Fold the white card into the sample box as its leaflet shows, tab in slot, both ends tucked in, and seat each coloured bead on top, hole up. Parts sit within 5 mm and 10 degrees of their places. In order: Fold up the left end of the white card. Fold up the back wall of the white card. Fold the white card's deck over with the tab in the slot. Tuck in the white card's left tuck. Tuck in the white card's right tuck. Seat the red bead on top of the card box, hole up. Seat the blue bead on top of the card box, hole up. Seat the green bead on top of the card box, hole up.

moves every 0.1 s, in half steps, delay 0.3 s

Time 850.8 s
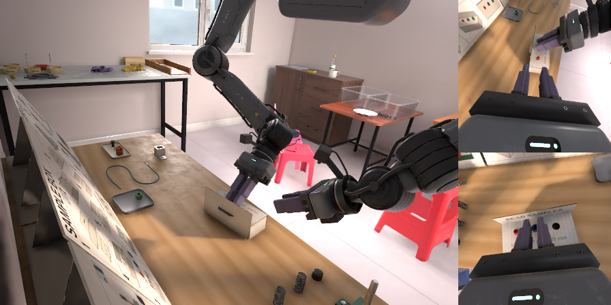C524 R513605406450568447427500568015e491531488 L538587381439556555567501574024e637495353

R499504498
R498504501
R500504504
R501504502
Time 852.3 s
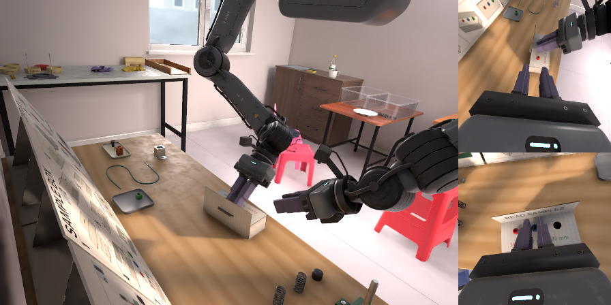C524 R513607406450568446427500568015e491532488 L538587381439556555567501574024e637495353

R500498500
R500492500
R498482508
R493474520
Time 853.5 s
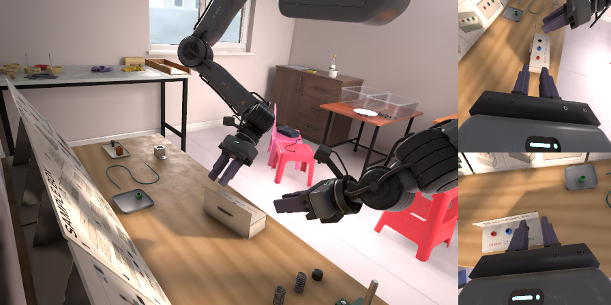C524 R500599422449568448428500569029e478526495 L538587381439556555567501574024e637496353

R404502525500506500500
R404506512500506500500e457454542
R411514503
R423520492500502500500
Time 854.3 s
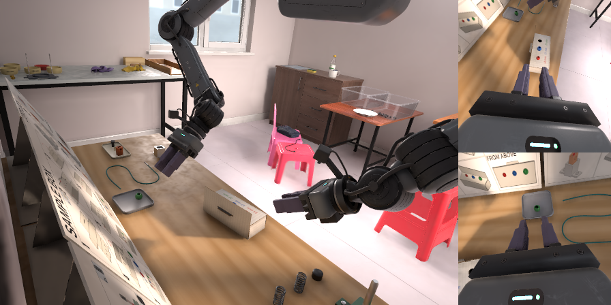C524 R461602431445568451433500574029e458510516 L538587381439556555567501574024e637495353

R500502500
hold
R500500500500502500500
hold
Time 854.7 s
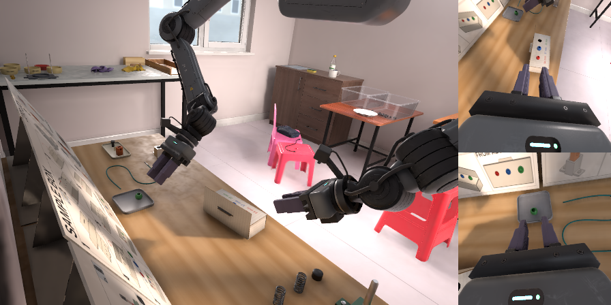C524 R458607430446568451433500574029e459511515 L538587381439556555567501574024e637495353

hold
R486500487
R472504474502500499500
R463512466
R463522466
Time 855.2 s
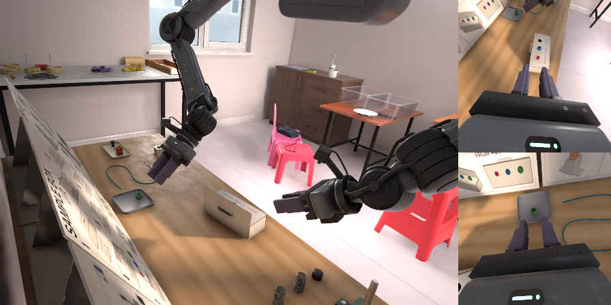C524 R458607430445568451433500575029e459511515 L538587381439556555567501574024e637495353

R472530474
R481532483
R491524491
R496512497
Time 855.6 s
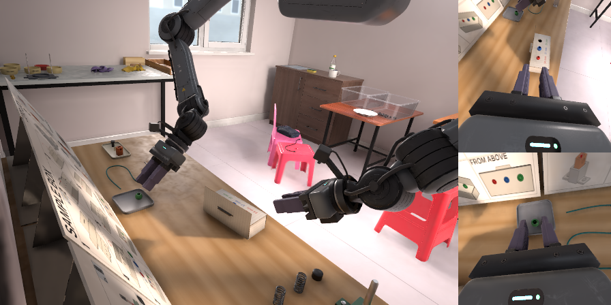C524 R450610423445568452433500575029e460512512 L538587381439556555567501574024e637495353

hold
hold
hold
R499500498500500500492
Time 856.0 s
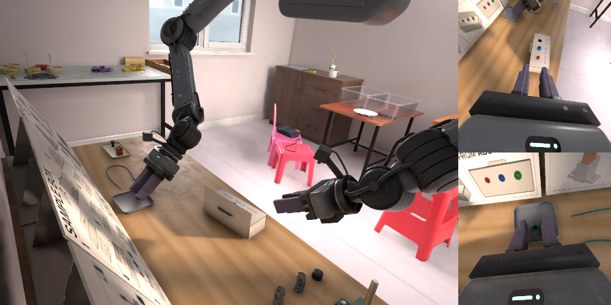C524 R448615421445568452433500575029e462515508 L538587381439556555567501574024e637495353

hold
hold
hold
hold
R500500500500500500492
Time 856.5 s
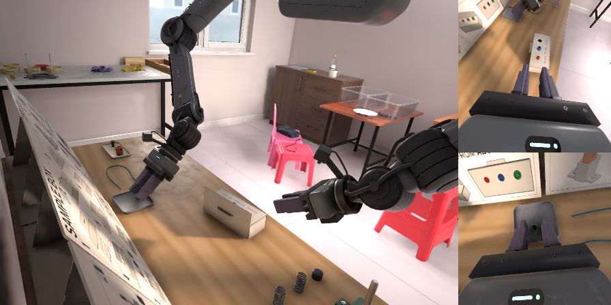C524 R448615421445568452433500575029e462515508 L538587381439556555567501574024e637495353

hold
hold
R504490503
R509470504500500500492
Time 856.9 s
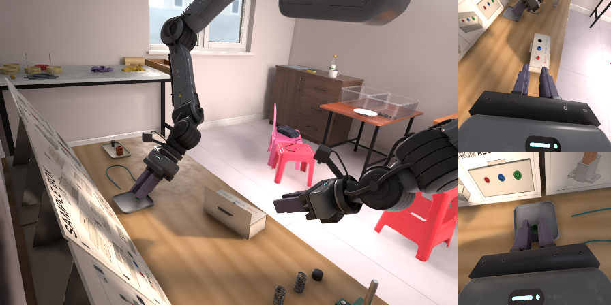C524 R448615421445568452433500575019e462515508 L538587381439556555567501574024e637495353

R520454512
R536450519
R557454526500498500500
R578460530500496500500
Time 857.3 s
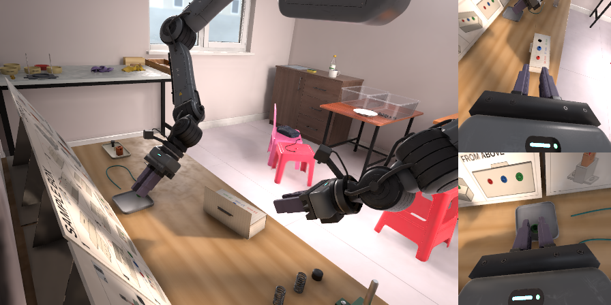C524 R449612421446569452433500575019e460513510 L538587381439556555567501574024e637495353

R591468528500496500500
R598476521500496500500e512518473
R602486512498494501500
R604492502499494503500
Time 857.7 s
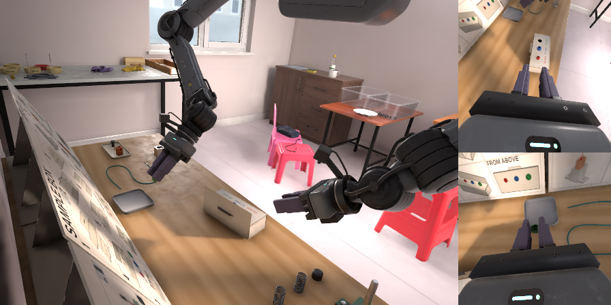C524 R461601426447569451432500573018e458510515 L538587381439556556567501574024e637496353

R604500491501496502500
R601506477500496500500e575560461
R594512467500496500500e587562484
R578518464e579548482
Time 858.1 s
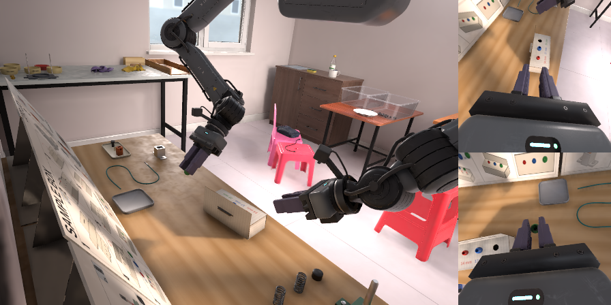C524 R483597429449569448429500570018e463516507 L538587381439556555567501574024e637496353

R557520462
R537522464
R524520478500498500500
R511510492
